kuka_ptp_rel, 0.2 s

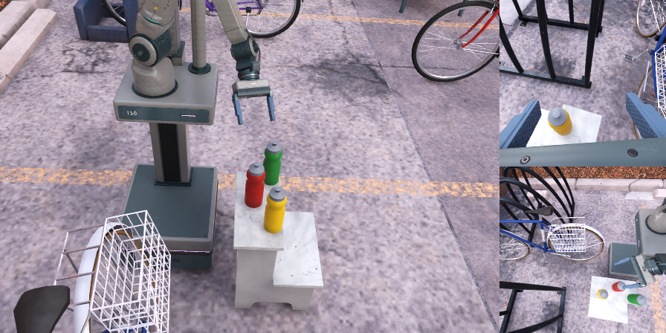R joints -68 17 6 138 -97 40 -41, 310 364 982, 70 21 -68, 35 -93 7, 98. Torso joints 533. Camera 1394 299 1787, -73 4 -68, 0 100 6

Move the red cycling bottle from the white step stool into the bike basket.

PTP_REL {A1 0.14, A2 2.94, A3 -0.80, A4 0.59, A5 -7.58, A6 -5.50, A7 1.34}
